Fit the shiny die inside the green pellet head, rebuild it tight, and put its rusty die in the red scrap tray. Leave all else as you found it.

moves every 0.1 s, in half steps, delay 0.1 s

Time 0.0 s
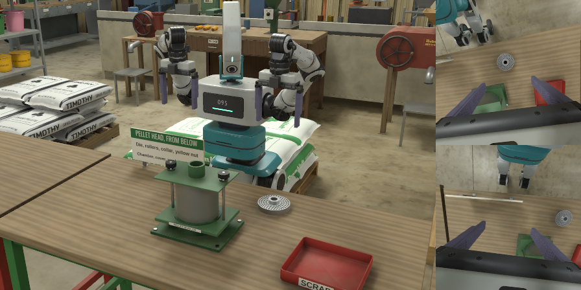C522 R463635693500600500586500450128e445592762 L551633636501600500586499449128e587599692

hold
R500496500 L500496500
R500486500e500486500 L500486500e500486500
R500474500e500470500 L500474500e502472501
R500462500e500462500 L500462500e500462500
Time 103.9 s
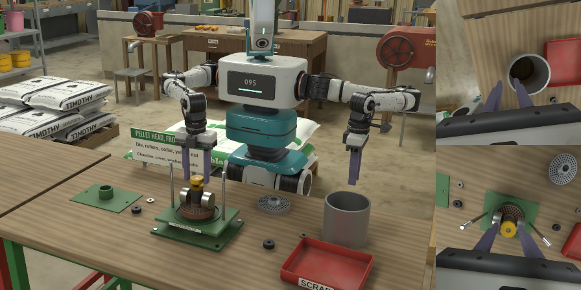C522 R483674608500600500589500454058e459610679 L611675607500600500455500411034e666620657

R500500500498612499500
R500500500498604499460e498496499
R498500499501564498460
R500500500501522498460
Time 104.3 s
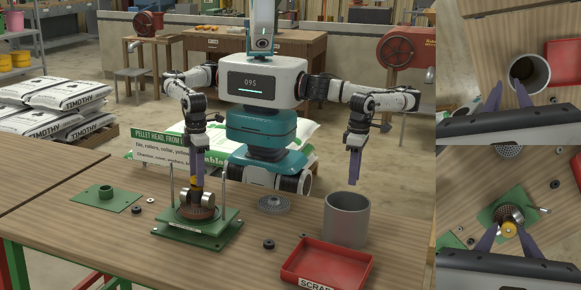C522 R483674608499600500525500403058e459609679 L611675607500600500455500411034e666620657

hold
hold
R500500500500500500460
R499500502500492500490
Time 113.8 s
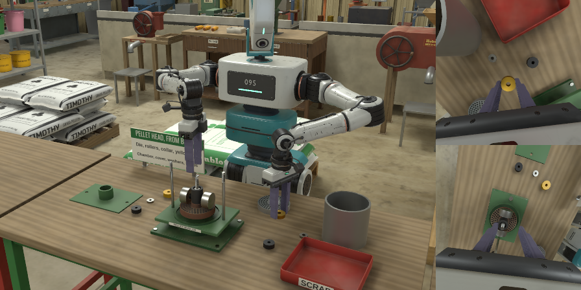C522 R481664611500600501536499593058e454607682 L551705601500600501424500435038e622617617

R503570480498514501500 L502558501
R500590494 L500536500
R500580500498500499500 L498522499
R498556499 L500514500
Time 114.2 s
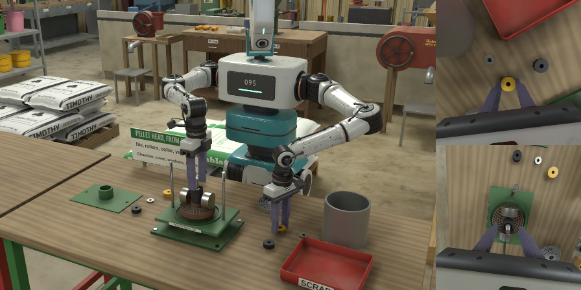C522 R483680608500600500545500589058e459614679 L552717601499600500424500435038e621623617

R498536499 L500508500
R500524500500500500460 L500506500498500499520
R500510500500500500460
R500502500500500500460
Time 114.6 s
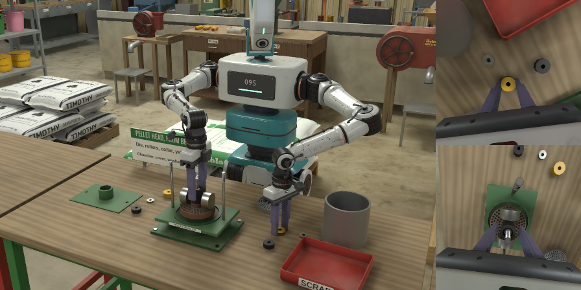C522 R483687608500600500545500589058e459619679 L552718601500600500424499435038e620624616

hold
R500500500500500500460
R500500500500500500490
R500500500500500500490
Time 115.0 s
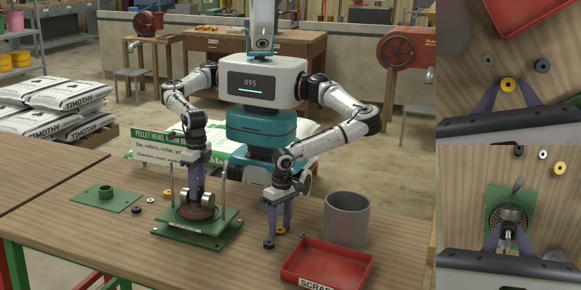C522 R483687608500600500545500589040e458619679 L552719601500600500424499435058e620625616

R500500500500500500490
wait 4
R500490500 L500482500
R500476500e498482499 L500460500502498501540
R499454502e500470500 L498430501502496501540e504484501
R500430500e502462501 L497406503500494500540e510462503
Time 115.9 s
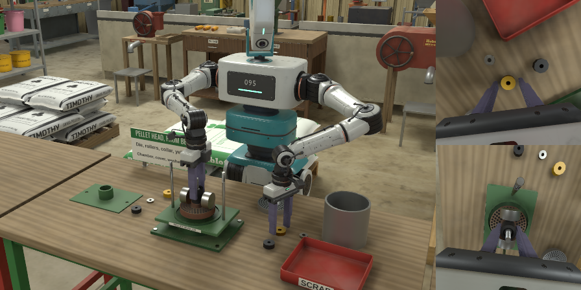C522 R482687608500600500545500589040e458618679 L552715601499600500425500434058e621623617

R502410501e504456501 L493396504500492500540e503450503
R501404502e509454498 L483396501500490500540
R501410502e510460501 L474400505501490498540
R500414500e515460500 L467400505501490498500
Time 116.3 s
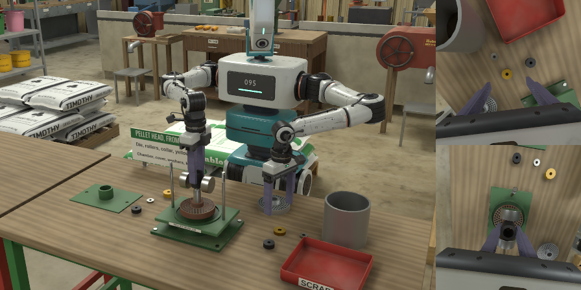C522 R483673608500600500545500589040e459610679 L550696601499600500428500431098e622614617

R495412505e512454503 L459404505500490500500
R487410511e504454509 L450408507500488500500
R473416522e487456517 L437416509500488500500
R459428534e463466529 L427426509500490500500
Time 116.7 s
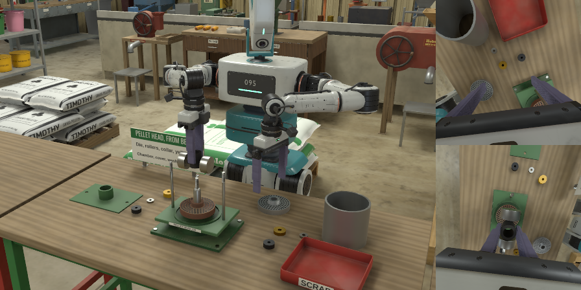C522 R481653609500600500545500589040e461601680 L541672602500600500435500424128e614605615

R443442548e441476540 L418438510500488500500
R429454559e428484550 L410446510500488500500
R421470567e423482561 L403460512500490500500
R419482569e424484572 L401474514499490502500
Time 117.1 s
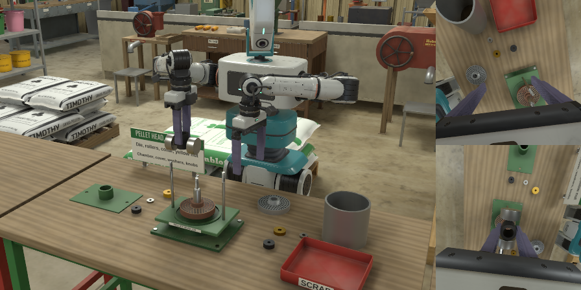C522 R469641618500600500545501589040e449596688 L523657603500600500442500419128e596598615

R418492571e430492572 L399490513499488502500
R418500571e434506573 L399506511499488502500
R416508570e440512573 L402526510499490502500
R419512569e447518570 L408542510498492501500
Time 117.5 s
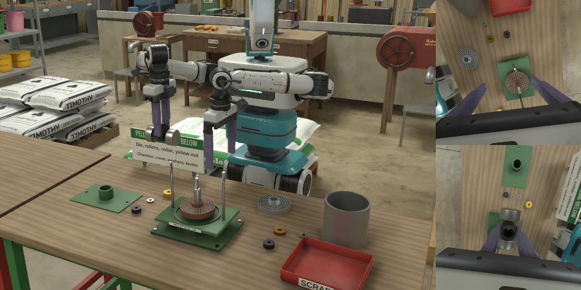C522 R451641634500600499545501589040e432595704 L500654606500600501449501414128e573596618

R426514563e458514567 L429560507498492501500
R437512555e467514557 L453576506498492501500
R453508541e477512545 L477588500
R470504527e488504530 L494592498
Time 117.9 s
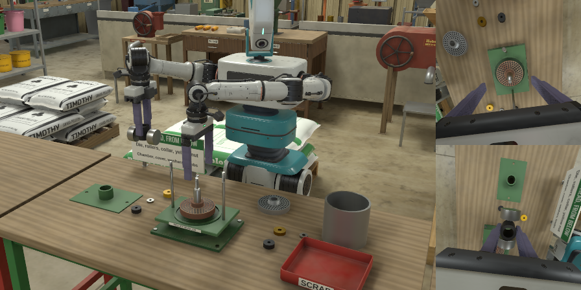C522 R433646648500600499545500589040e422599719 L484667608500600500455501411128e557603624

R486498513 L502596501
L502592501
L502578499
R502490501 L502560501
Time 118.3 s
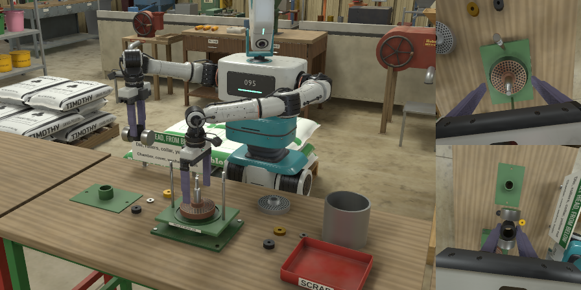C522 R429648651500600500545500589040e420600723 L483688607500600500455500411128e556613623

R501490502 L502542501
L502530501500500500500
L500520500
L499512502
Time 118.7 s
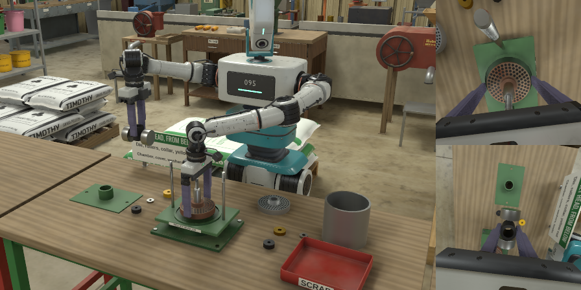C522 R429647651500600500545500589040e420600723 L483699607500600500455500411128e556620623

L501506502
hold
hold
L502498501500500500460
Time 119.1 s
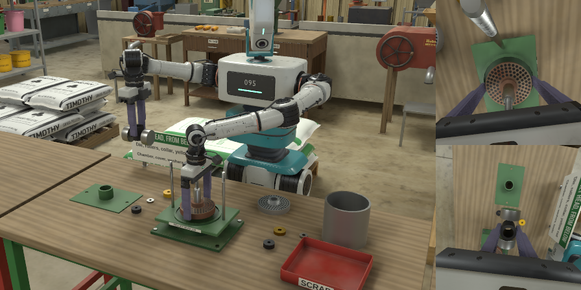C522 R429647651500600500545500589040e420600723 L483700607500600500455500411128e555621623

L502498501500500500460
L500498500500500500460
hold
L501498502500500500490
L501498502500500500490
L501498502500500500490
hold
